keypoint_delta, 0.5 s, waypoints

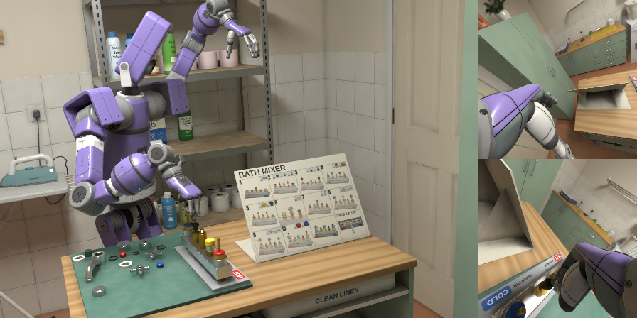R -179 551 1503, -1 100 0, 76 0 -65, 0, tips 21 44 80, 18 47 124, 6 44 75, -10 40 66. L 2 88 2011, 0 100 0, -84 0 55, 96, tips 15 12 123, 21 -106 124, 4 -106 125, -13 -107 122. Base. Camera 704, -2 24 97, 100 7 0

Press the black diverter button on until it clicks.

R498518502t500500500i500501501m500500500r500500500 L500500500 B500500500
